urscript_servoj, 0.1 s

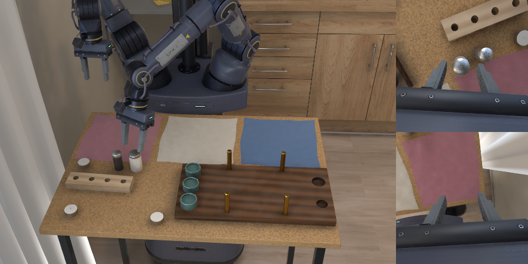R joints -32 -15 -23 125 -30 68 25, 302 -265 216, 13 -1 -99, -10 -100 0, 55. L joints -33 53 8 84 -37 44 33, 505 -117 100, 27 -14 -95, -48 -88 0, 53. Torso joints 571. Base. Camera 1626 215 1026, -79 -9 -61, -9 100 -3
servoj([-0.5602, -0.2674, -0.3933, 2.1732, -0.5178, 1.1879, 0.4395]) # right
rq_move(127) # right
servoj([-0.5703, 0.9182, 0.1421, 1.4592, -0.6483, 0.7712, 0.5794]) # left
rq_move(132) # left
set_torso([0.571])
set_base([0.000, 0.000, 0.0000])

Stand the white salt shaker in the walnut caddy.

servoj([-0.5689, 0.9416, 0.1275, 1.4721, -0.6599, 0.7347, 0.5926]) # left
rq_move(139) # left
set_base([0.000, 0.000, -0.0001])
